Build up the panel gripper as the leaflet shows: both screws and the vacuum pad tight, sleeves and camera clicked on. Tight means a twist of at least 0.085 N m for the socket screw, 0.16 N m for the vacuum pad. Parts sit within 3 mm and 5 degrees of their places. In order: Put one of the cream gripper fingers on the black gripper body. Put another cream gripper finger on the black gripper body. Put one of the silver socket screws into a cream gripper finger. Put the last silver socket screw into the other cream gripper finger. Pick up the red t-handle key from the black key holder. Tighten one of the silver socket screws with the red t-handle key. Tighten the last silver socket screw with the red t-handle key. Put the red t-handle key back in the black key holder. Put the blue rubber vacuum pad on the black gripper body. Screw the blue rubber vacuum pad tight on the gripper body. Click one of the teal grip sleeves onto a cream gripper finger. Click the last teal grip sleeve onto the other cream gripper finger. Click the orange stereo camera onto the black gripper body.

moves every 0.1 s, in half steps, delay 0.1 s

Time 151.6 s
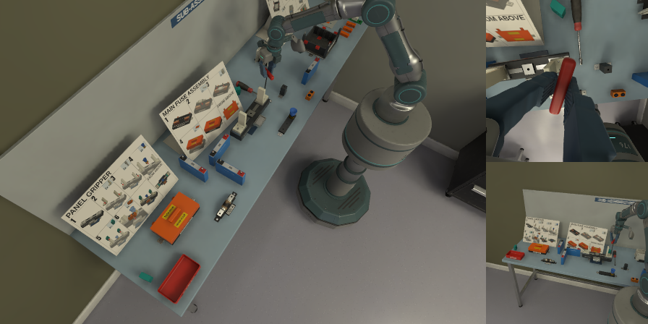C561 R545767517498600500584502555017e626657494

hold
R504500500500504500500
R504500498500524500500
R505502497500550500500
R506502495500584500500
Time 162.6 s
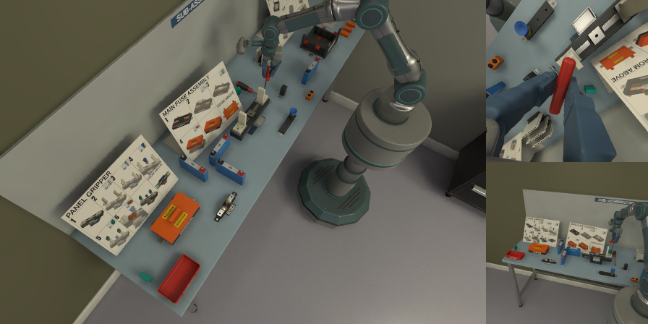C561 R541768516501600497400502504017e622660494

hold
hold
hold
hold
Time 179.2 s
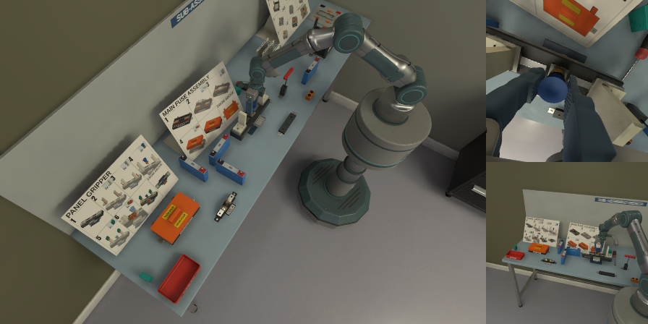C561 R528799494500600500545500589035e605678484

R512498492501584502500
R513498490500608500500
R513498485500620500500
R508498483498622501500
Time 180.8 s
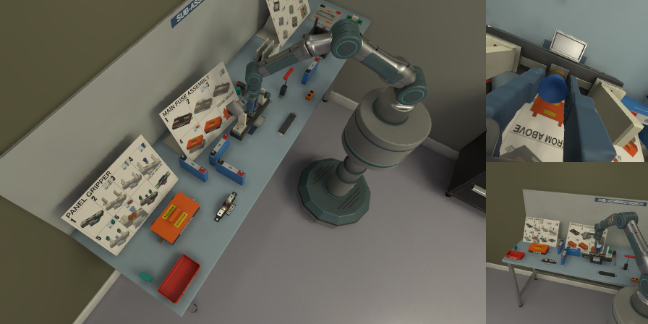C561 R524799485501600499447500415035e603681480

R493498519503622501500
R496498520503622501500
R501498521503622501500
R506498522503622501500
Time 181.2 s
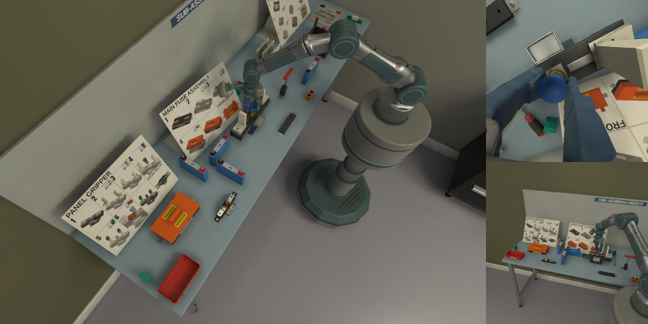C561 R522799488500600499401500486035e602683482

R509498520502622499500
R513498518502622499500
R517498516502622499500
R519498513502618499500
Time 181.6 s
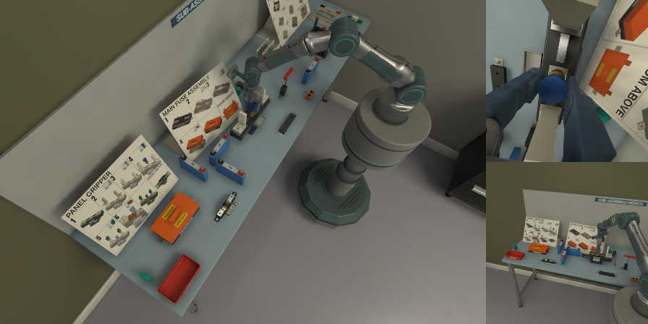C561 R523799492499600499425500567035e603682484

R518498509501596497500
R515498504501570497500
R510494502502538499500
R507492501
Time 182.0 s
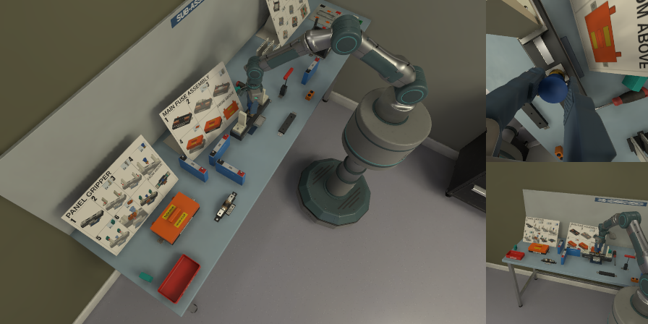C561 R525799494499600500479500598035e604680485

R504492500
hold
R504492500500500500500
hold
hold
R504496500500500500500
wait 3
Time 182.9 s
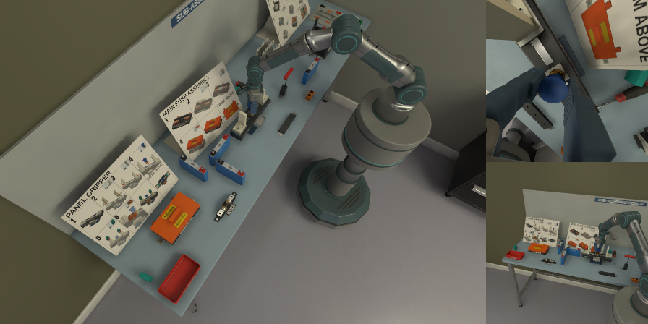C561 R525799494499600500482500598035e604680485

R503496501500500500500
hold
hold
hold
R504496500500500500514
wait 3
R502498499
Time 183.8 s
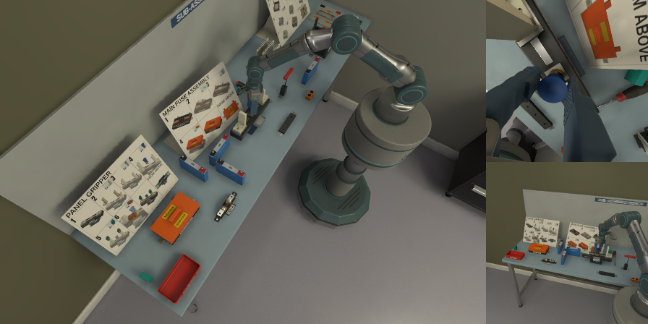C561 R525799494499600500482500598049e604680485

R498498501500482500500
R495498504500458500500
R492496502500428500500
R488496493500400500500
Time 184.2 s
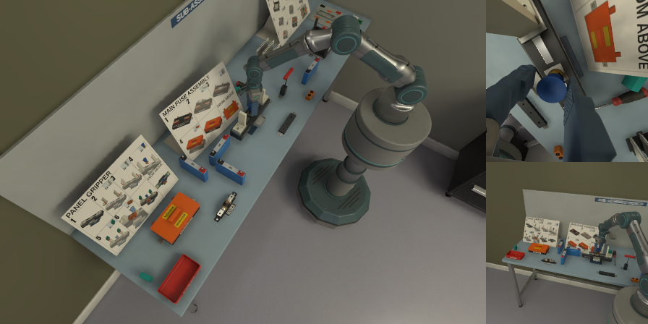C561 R525799494500600500469500595050e604681485

R486496484500384500500
R489498481500378500500
R494496478501378502500
R498496477501376502500
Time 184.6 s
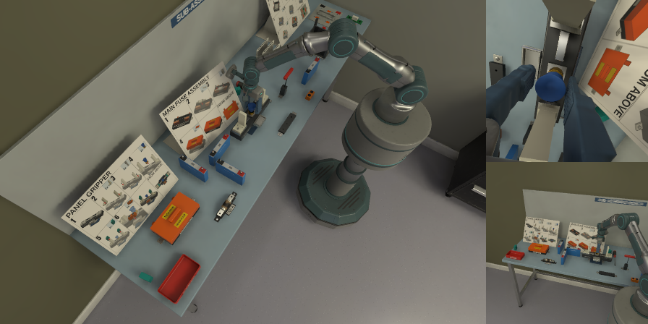C561 R522799492501600500412501547050e602684484

R504496476501378502500
R509496476498378501500
R514496478498378501500
R517496481500378500500
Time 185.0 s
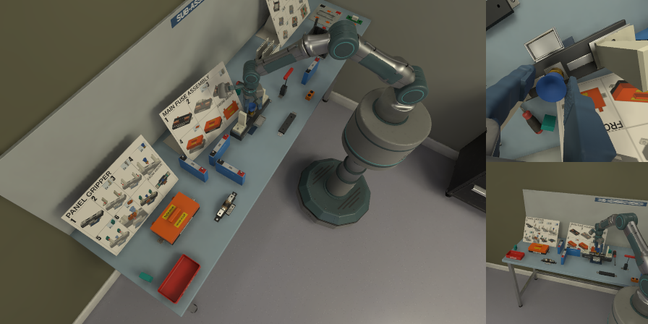C561 R521799487500600500408500462050e602683481

R522498485500378500500
R524498491499378498500
R527496496499378498500
R527496501500378500500
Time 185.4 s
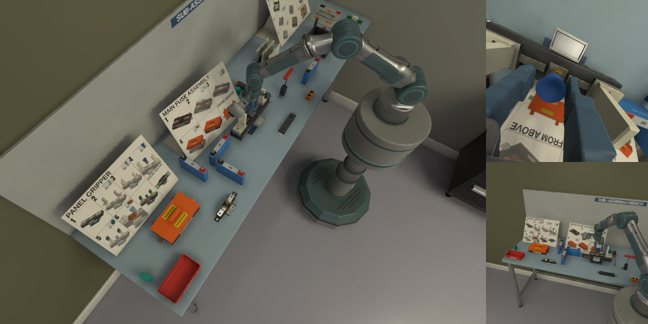C561 R525799484500600500470500405050e604680479

R526496503500378500500
R524496509499378498500
R522498514499378498500
R520498519500378500500
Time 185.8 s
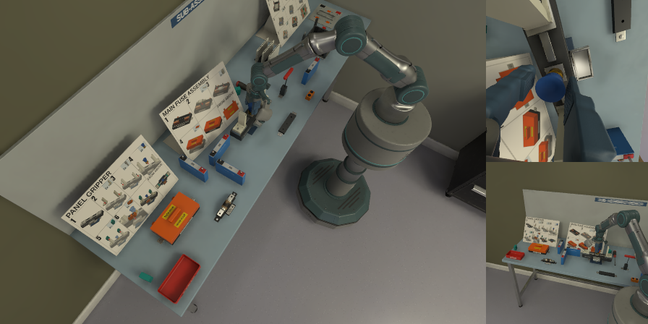C561 R530799485500600500554500416050e606677480

R515496522500378500500
R508496523502376499500
R502498523502376499500
R499498525502378499500
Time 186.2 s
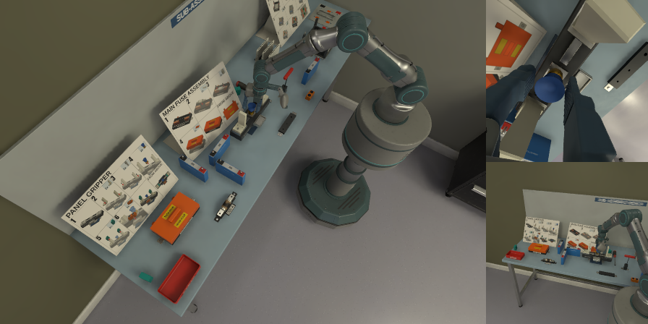C561 R532799489500600500599500488050e607675482

R495496522500378500500
R492496520500378500500
R489496514501394502500
R489498510503418501500
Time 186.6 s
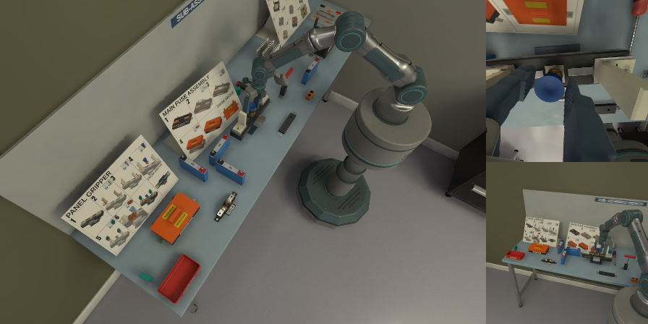C561 R531799493500600499573500569050e606677485

R493498503503448501500
hold
R502496499500496500500
hold
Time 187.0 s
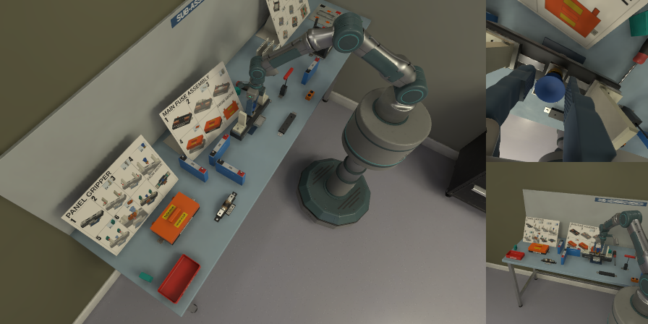C561 R529799495500600500538500592050e605678485

hold
hold
R503496496
R501496493501500502460
R502496495501500502460
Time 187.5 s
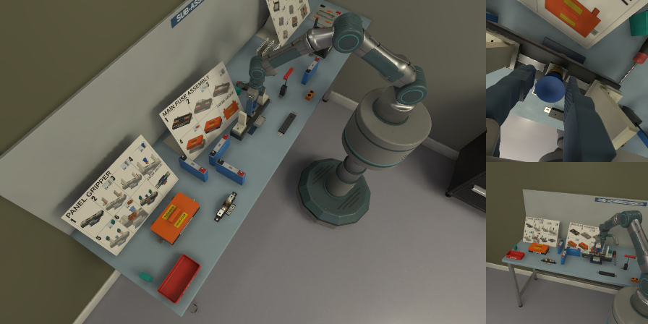C561 R529799494501600500539500592050e605679485

R503496496500500500460
R504496498500500500460
R504498498498500501490
R504498500498500501490
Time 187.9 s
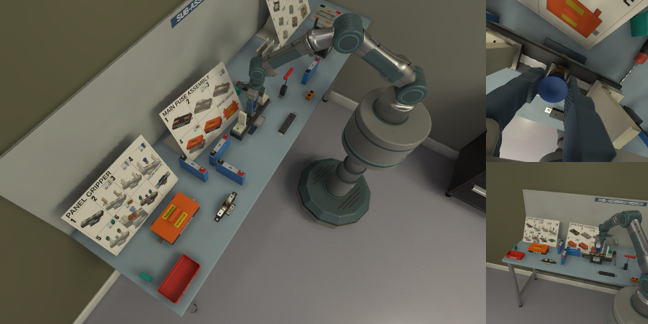C561 R528799494500600501539499592036e605678484

R504498500498504501490
R507498497498524501500
R511498495498550501500
R514498491498582501500
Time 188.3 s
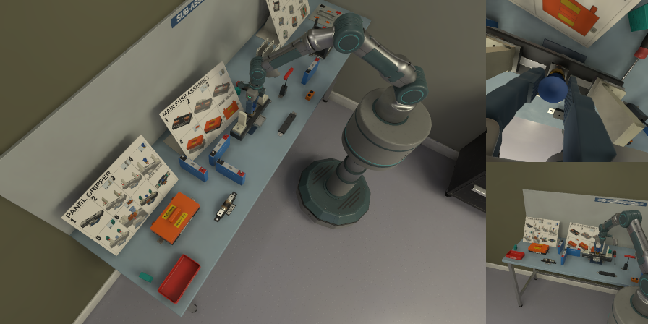C561 R529799493500600501549499587036e605678484

R515498489498606501500
R513498485498620501500
R509498482498622501500
R505498482498622501500
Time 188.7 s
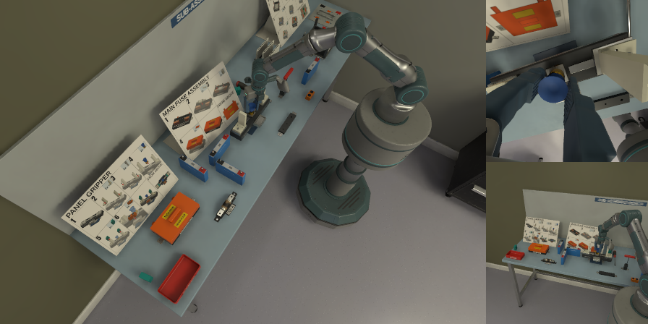C561 R531799491500600501596499529036e606677483

R500498482496622502500
R496498482497624504500
R492498484497624504500
R490498487497622504500
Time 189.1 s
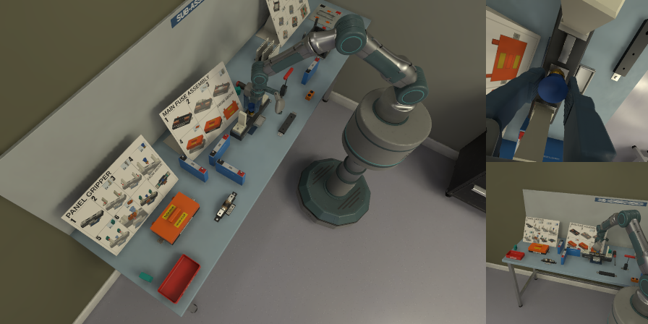C561 R531799487502600501584499445035e606677481

R487498491499622503500
R485498496500622504500
R484498499500618504500
R488498503502592504500
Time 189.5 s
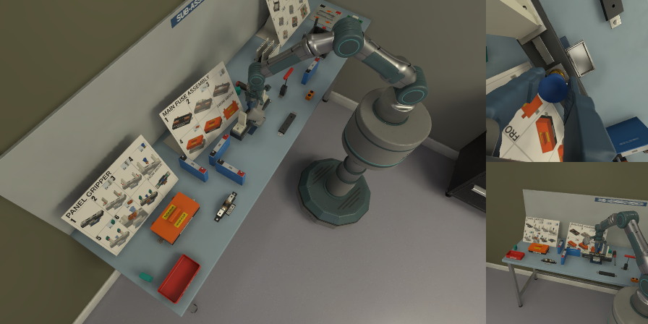C561 R527799484501600499513499401035e605679480

R494498505502562504500
R498498505502544504500
R498498505503540501500
R499498507503540501500
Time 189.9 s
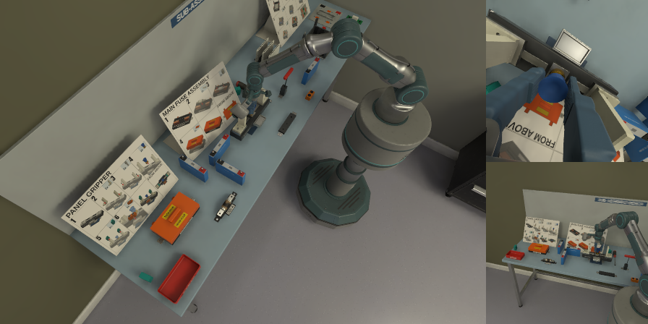C561 R525799485500600499468499405035e604680480

R499498507503546501500
R496498511502572499500
R493498514502602499500
R495498518502620499500
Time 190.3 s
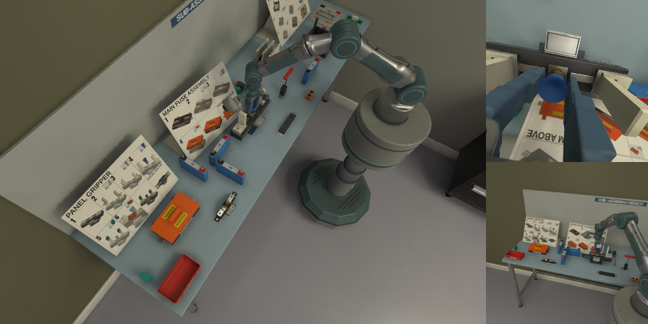C561 R523799486500600499431499427035e603682481

R499498521502622499500
R502498523502622499500
R507498523502622499500
R510498522502622499500
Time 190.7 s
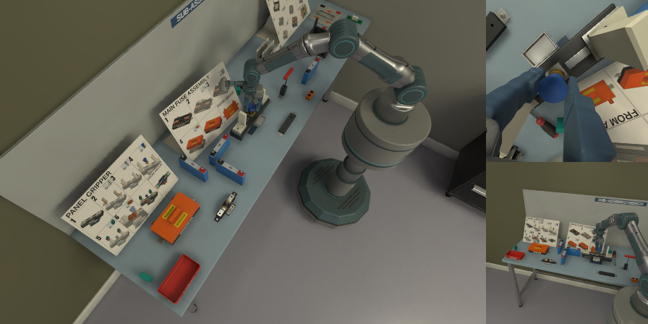C561 R522799489499600499400499506035e602683482

R516498519501622497500
R519498517501622497500
R521498512501618497500
R520498508499598498500
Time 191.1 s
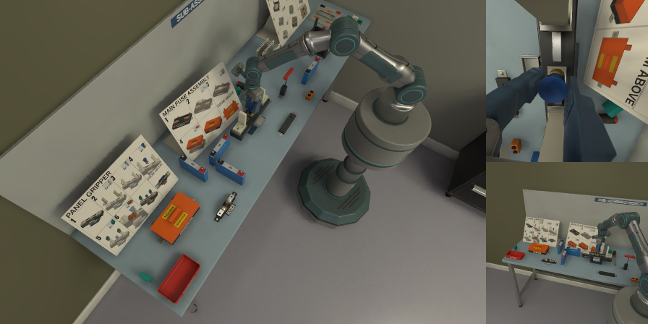C561 R523799493499600500440499580035e603682484

R518498505499572498500
R512498501499540498500
hold
hold
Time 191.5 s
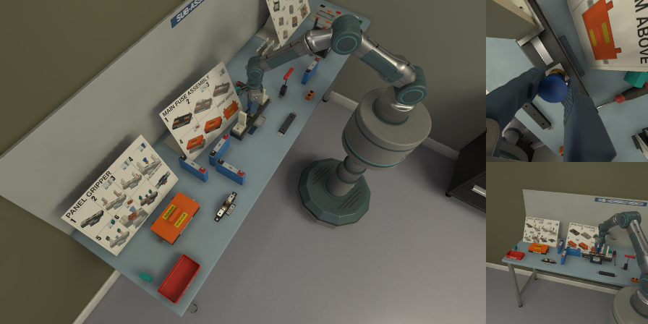C561 R525799494499600500481499598035e604680485

hold
R506498499499498498514
hold
hold
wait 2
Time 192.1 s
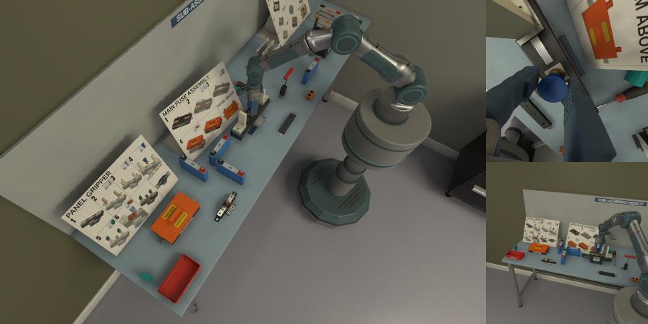C561 R526799494500600500481500598050e604680485

R504496498500500500500
R500496500500486500500
R495496503500464500500
R489496501500432500500
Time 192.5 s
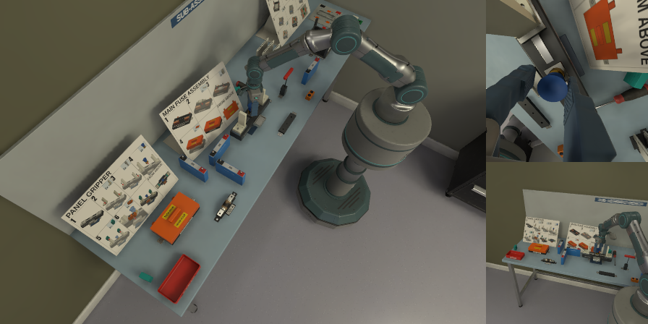C561 R525799494500600500474500597050e604681485

R485498496500402500500
R485498487500384500500
R489498481500378500500
R493496477499378503500
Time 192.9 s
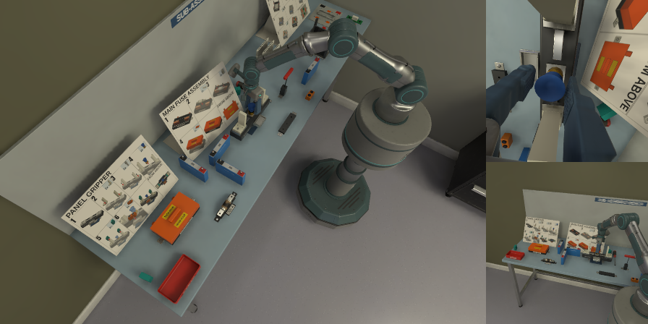C561 R522799493501600500418501557050e602684484

R498494477499378503500
R502496477498378501500
R509496476500378500500
R514498478500378500500
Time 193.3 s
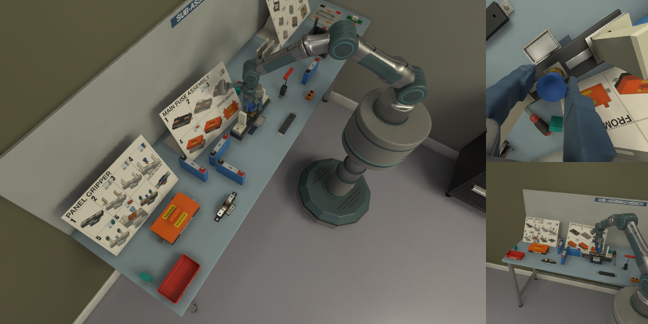C561 R521799488500600500403500474050e602684482

R517496481498378501500
R522496485497378499500
R524496491500378500500
R526496494500378500500
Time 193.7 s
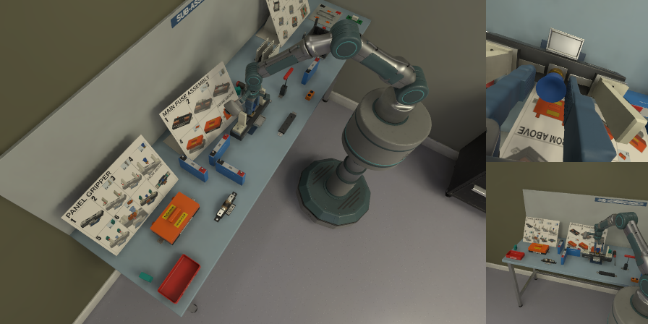C561 R524799484500600500458500409050e603682480

R528496498500378500500
R527498505499378498500
R525498510499378498500
R522498514499378498500
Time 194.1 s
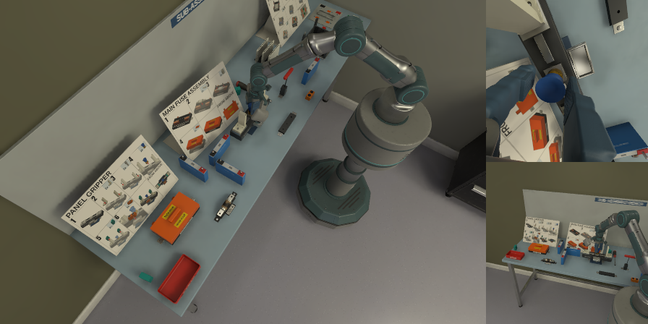C561 R529799484500600500543500410050e605678479

R519498517500376500500
R515496522500376500500
R511496523502378499500
R505496524502378499500
